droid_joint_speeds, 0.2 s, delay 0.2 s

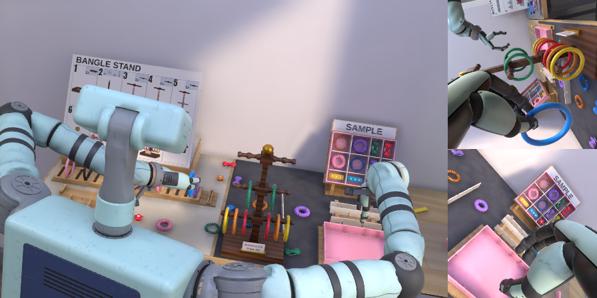R joints 75 74 -52 78 103 -68 25, 654 -359 934, 0 0 -100, 96 28 0, 38, tips 12 14 104, 18 65 106, 3 65 105. L joints 90 68 -89 128 11 -46 48, 548 82 923, 84 0 -55, -12 98 -18, 3, tips 13 -32 105, 18 -48 105, 3 -47 106. Torso joints 172. Base. Camera -542 -430 1801, 79 31 -53, 41 -91 9

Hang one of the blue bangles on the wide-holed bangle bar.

[-0.01, -0.01, 0.00, 0.00, -0.01, 0.01, 0.00, 0.53, 0.000, 0.000, 0.000, 0.000, 0.000, 0.000, 0.000, 0.000, 0.000, 0.38, -0.68, -0.02, -0.41, 0.61, -0.33, 0.01, 1.00, 0.000, 0.000, 0.000, 0.000, 0.000, 0.000, 0.000, 0.000, 0.000, 0.003, 0.000, 0.000, 0.00]
